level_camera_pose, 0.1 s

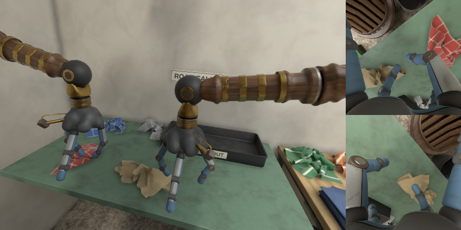R 52 386 456, 0 100 0, -97 0 26, 90, tips 0 -61 179, 145 0 158, 0 48 179, -144 0 159. L -286 372 531, 0 100 -1, -100 0 6, 26, tips 0 23 179, 145 0 158, 0 -23 179, -146 0 157. Base. Camera 485, 2 36 93, 100 -6 0
R513597364500600500403500526090t500500500i500500500m500500500r500500500 L428593383500600499400500506026t500500500i500500500m500500500r500500500 B500500500

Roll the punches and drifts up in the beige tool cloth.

R513597363500600500403500525070t500512500m500488500r499500499 L434595382500600500401500510026i501500499
